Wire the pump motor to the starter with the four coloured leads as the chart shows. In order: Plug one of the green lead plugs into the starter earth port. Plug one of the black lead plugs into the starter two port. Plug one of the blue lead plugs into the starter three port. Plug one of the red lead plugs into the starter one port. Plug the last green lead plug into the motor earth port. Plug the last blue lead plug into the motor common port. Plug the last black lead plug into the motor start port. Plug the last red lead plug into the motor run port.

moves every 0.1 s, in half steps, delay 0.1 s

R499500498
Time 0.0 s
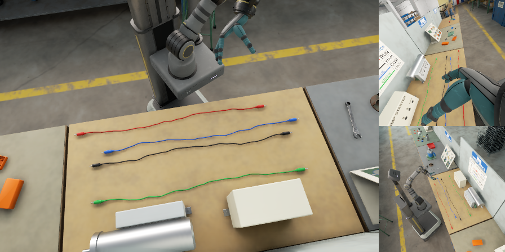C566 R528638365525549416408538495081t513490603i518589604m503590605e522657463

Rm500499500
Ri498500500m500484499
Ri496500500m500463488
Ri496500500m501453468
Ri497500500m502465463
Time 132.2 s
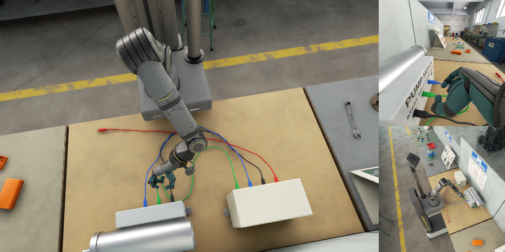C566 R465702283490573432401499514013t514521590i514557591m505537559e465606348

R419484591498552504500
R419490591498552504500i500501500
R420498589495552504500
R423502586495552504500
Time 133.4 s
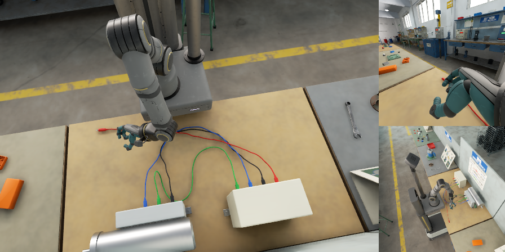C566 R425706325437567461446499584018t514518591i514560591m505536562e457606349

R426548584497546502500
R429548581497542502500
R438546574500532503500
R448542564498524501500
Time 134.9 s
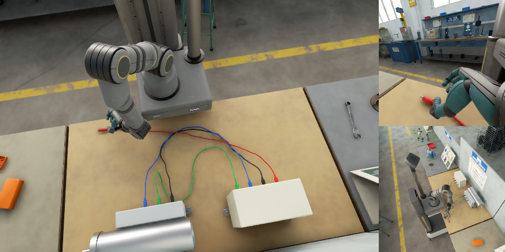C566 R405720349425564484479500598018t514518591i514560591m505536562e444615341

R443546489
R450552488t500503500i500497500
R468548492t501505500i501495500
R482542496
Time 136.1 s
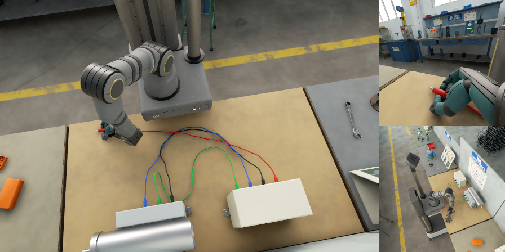C566 R395731347425564484479500598008t515521590i516548592m505536562e438626334

Rt499501500i500498499
R500500497t500506498i501496497m500500498
R500488497t500510497i502493495m500500497
R500472497t500510497i502492495
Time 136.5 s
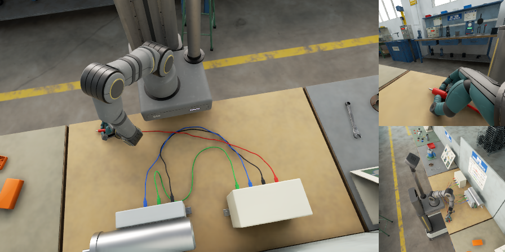C566 R395731347425565484479500598005t515524590i517545591m505537561e438625334

R500454500t500507497i500492495m500500497e506458531
R500448500t500504498i500493496
R500460500i500493496m500500497
R500478500
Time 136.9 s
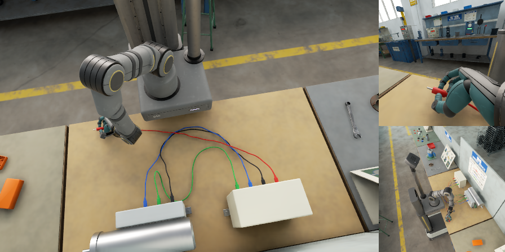C566 R395724347425564484479500598003t514525591i519546592m505537558e440619339

Ri498493495m500500498
Rm500500498
hold
Rm500500498
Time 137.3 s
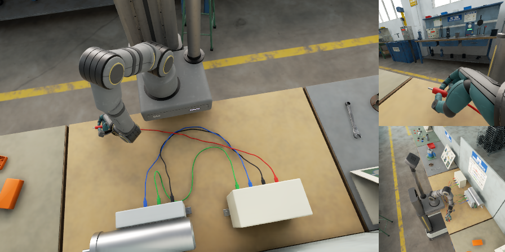C566 R395723347425564484479500598003t515525590i516546592m505537556e440618340

R504486489500498500500t500505497i502491494m500500498
R515462473500494500500t500506496i502490493
R527440451502486499500m500501498
R541428429503474498500
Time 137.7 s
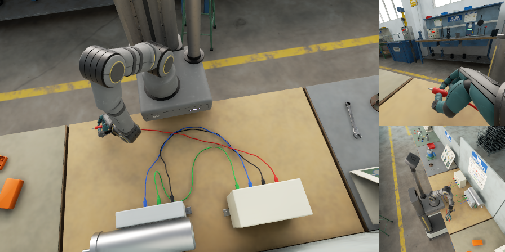C566 R396720344426564483478500597003t515526590i516546592m505537553e443614343

R548432419506464498500t501506497
R551444416508456497500
R547458420508454497500t501509496i501487491
R543470423506452495500t501506496i501489492
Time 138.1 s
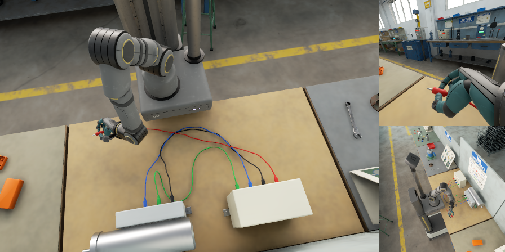C566 R405708330433567468455497589004t515526590i517546592m505538552e451607349

R540478425506452495500
R542484427506450495500
R538488429506452495500t501506497i502490493
R540490431506450495500
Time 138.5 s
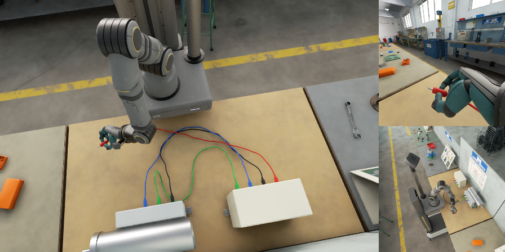C566 R412706319444570456435496576003t515526590i516546592m505538552e455604352

R536492433506452495500
R536494433506452495500
R536496436506452495500
R536498436506452495500
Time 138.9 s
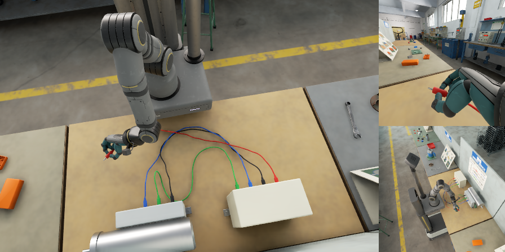C566 R420704306461573444415495552003t515526590i516546592m505538552e457603354

R536500439506450495500
R534500440506450495500
R535502442506450495500
R535502444506452495500t501508496i503487491
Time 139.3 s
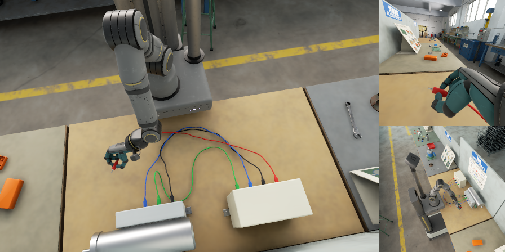C566 R426705297478576439405496530003t515526590i516546592m505538552e457602355

R535506442506452495500t501511494i504486489
R536508439506452495500t500510495i503486490
R535516434503454495500t501511494
R532526431505460496500t501513493i504484487e477520467
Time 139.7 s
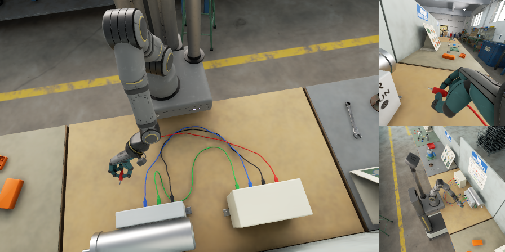C566 R432706287497579438400498502003t515526590i516546592m505538552e457603354

R525538432502470496500t501515491i504482485
R519546437t502517490i505480483
R511548446t502518489i505480482
R507540457
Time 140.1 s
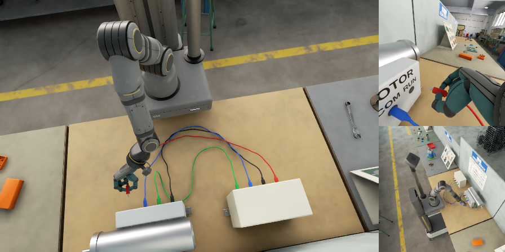C566 R437712277508580440401500486003t515526590i516546592m505538552e453608345

R504528469500500500500t502517490i505481483
Rt501512493i504484487
R501506494t500508496i503487491m500500499
Rt500505497i503489493
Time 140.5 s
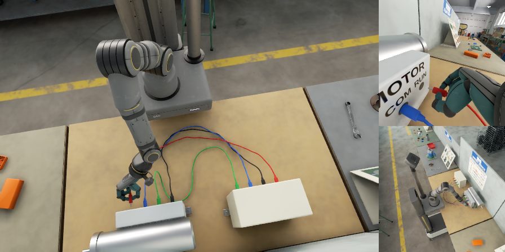C566 R438717272508580440401500486003t515526590i516546592m505538552e452612341

hold
Rm500500501
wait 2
R501500494492498499500
R503500488485496497500
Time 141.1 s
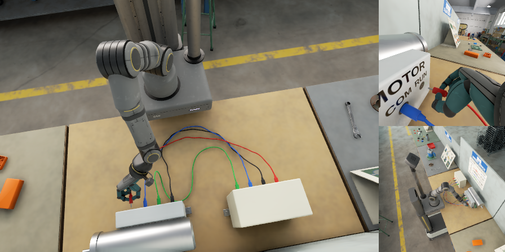C566 R438717272508580440401500486003t515526590i515546592m505538552e452612341

R502502483482496496500
R502502483486496498500
R502500483492498499500
R503498485
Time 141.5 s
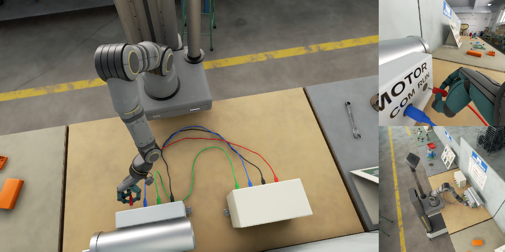C566 R439717269511574433401500484003t515526590i515546592m505538552e451614339

R503500485
R504500486500502500500
R504500486500504500500
R506498485500506500500t501508496i503487491
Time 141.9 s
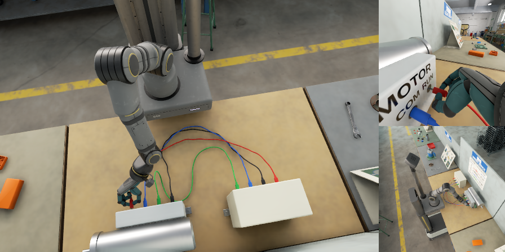C566 R439717267510573433401500485003t515526590i515546592m505538552e451615338

R508500481500506500500t501510495i503485489
R508500478500506500500t502513494i504483487
R507500479t502515492i504482485
R508500478t503517491i505480483
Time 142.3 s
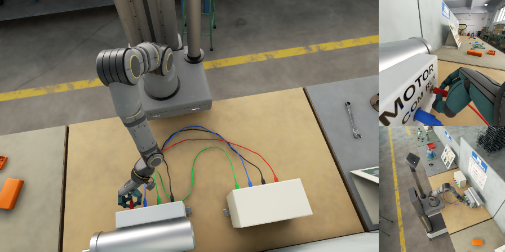C566 R440717266508573432401500488003t514526590i516546592m505538552e452616337

R509500475t504518490i505479482
R509500473
Rt504518489i505480484
R508500481
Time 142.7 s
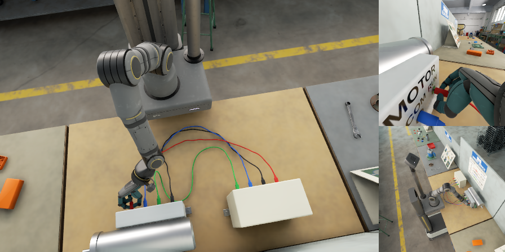C566 R440717264508573432401500489003t512527589i516546592m505538552e452616337

R505500493
R501500502
R501500504
R501500504
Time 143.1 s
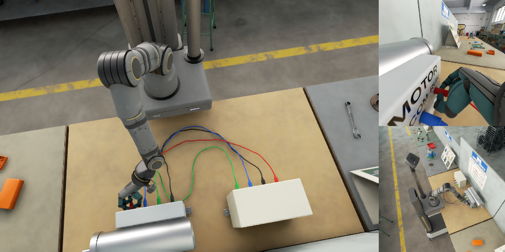C566 R440717264508573432401500489002t512527590i516546592m505538552e452616337

R500500503500500500500
R501500502
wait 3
R500498497t502510495i503488492
R501498494t499500500i500499500
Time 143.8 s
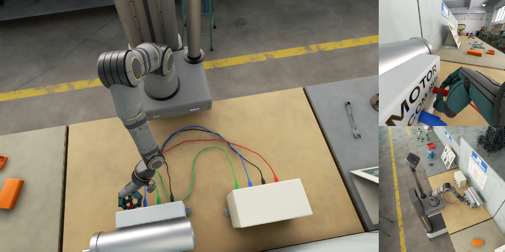C566 R440717264508573432401500489002t513527590i515546592m505538552e452616337

Rt500499500i500501500
R501498494t500498500i500501500
R499484498t501498500i500501500
R498464504500502500500t501497500i500502500
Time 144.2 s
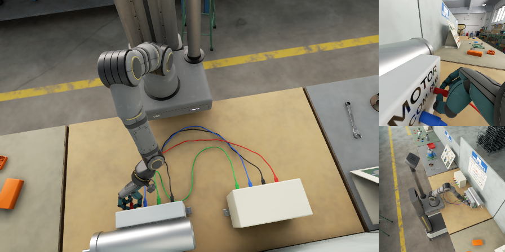C566 R440716264508573432401500489006t513525590i515549592m505538552e452616337

R498438514498504501500t501494501i499508499m500499504
R497418522497506500500t501497500i499507499m500500505
R496406531494510499500t501501500m500500505
R494400538494514499500t501500500i500504500m500500505
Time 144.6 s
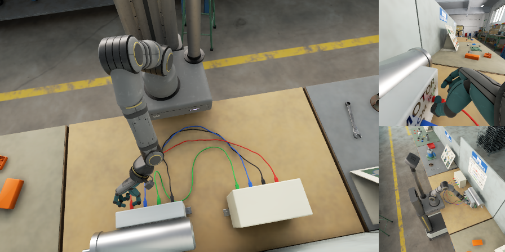C566 R439704267506572431400500491013t514521590i514556591m505538557e455608346

R494404541493516501500t500493500i499508500m500499504
R495414539493516501500t499489501i499512500m500499504
R496428537492514499500t499490500i499509500
R496440531492514499500t499495500
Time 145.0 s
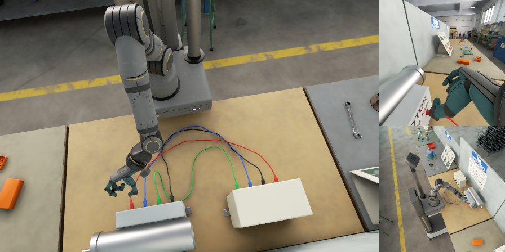C566 R438689273500569427400500500026t513512591i513566592m505537562e459600360

R498460520
hold
R498494501
hold
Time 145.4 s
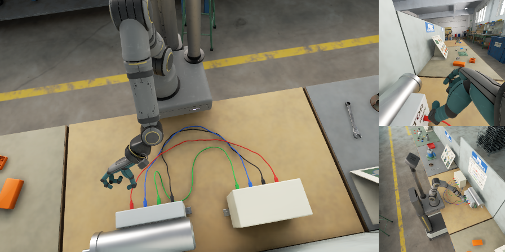C566 R438684276497567426400500504029t513511591i513568592m505537562e461598365

hold
hold
hold
hold
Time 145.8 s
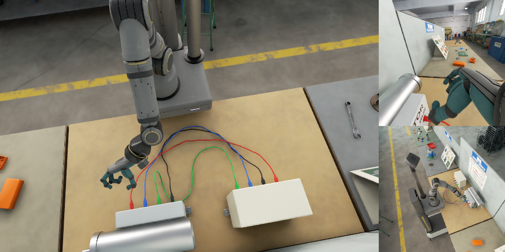C566 R438684276497567426400500504029t513511591i513568592m505537562e461598365

hold
hold
hold
hold
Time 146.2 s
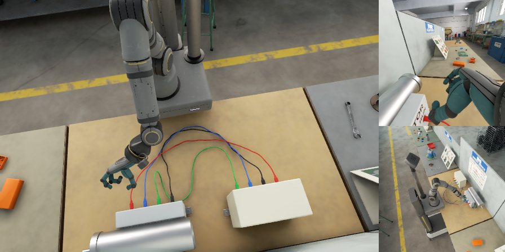C566 R438684276497567426400500504029t513511591i513568592m505537562e461598365

done
